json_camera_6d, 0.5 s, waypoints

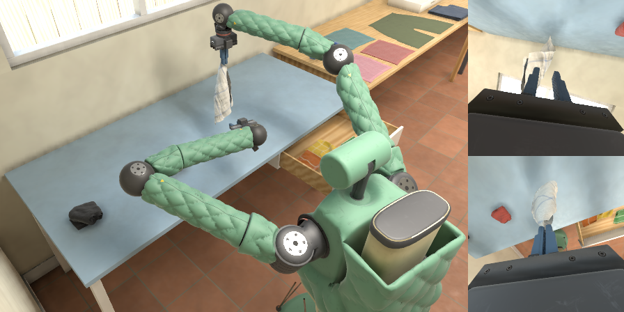R -43 -423 1683, 1 75 66, 83 -37 41, 2. L 5 -139 1674, -40 -27 88, -90 30 -32, 27. Base. Camera 2031, -1 -75 -66
{"right": {"position": [-0.043, -0.423, 1.683], "rotation": [-0.555, -0.544, 0.629, 0.832, -0.370, 0.414], "gripper": 0.002}, "left": {"position": [0.005, -0.139, 1.674], "rotation": [0.181, 0.915, 0.361, -0.900, 0.302, -0.315], "gripper": 0.027}, "base": [0.000, 0.000, 0.000]}

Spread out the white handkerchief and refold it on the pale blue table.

{"right": {"position": [-0.044, -0.424, 1.683], "rotation": [-0.441, -0.586, 0.679, 0.897, -0.296, 0.328], "gripper": 0.006}, "left": {"position": [0.012, -0.146, 1.680], "rotation": [0.157, 0.908, 0.388, -0.904, 0.291, -0.314], "gripper": 0.027}, "base": [0.000, 0.000, 0.000]}
